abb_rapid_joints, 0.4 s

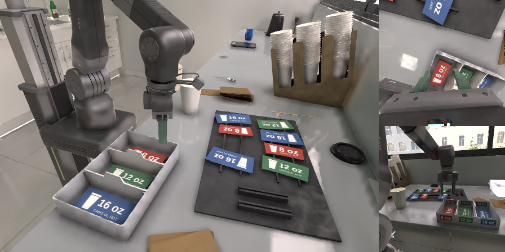R joints 17 22 96 -1 62 140, 432 -184 110, -1 -1 -100, 40 -92 0, 59. Torso joints 450. Base. Camera 630 -626 448, -22 80 -55, 96 29 4
MoveAbsJ [16.8,22.5,95.8,-0.8,62.4,139.9], vmax, fine, tool0;
g_MoveTo 58.6;
Set_torso [450.4];
Set_base [0.0,0.0,0.0];

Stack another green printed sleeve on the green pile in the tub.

MoveAbsJ [11.0,32.1,82.7,-2.3,65.6,108.7], vmax, fine, tool0;
g_MoveTo 61.6;
Set_base [-0.1,-0.2,0.0];
